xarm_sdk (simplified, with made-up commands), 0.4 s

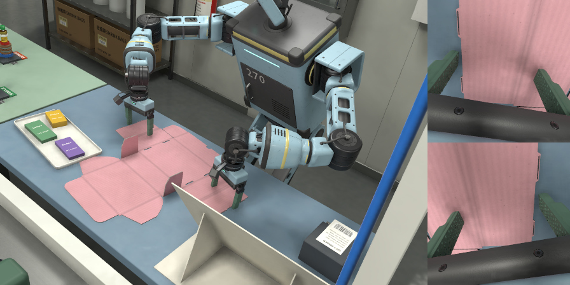R 529 -225 16, -1 6 -100, 13 -99 -6, 100. L 531 237 15, -1 -6 -100, -12 -99 6, 101. Base. Camera 1375 912 933, -62 -55 -56, -72 68 12
right.set_servo_cartesian([528.8, -225.0, 15.8, -176.4, 0.0, 7.2])
right.set_gripper_position(777)
left.set_servo_cartesian([531.2, 237.1, 15.4, 176.8, 0.1, -6.9])
left.set_gripper_position(780)
base.move(0.0, 0.0, 0.0)

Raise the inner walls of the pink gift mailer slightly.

right.set_servo_cartesian([528.6, -216.6, 12.6, -175.8, 0.2, 7.5])
right.set_gripper_position(769)
left.set_servo_cartesian([531.5, 230.1, 13.5, 176.4, 0.4, -7.3])
left.set_gripper_position(776)
base.move(0.1, 0.0, 0.0)
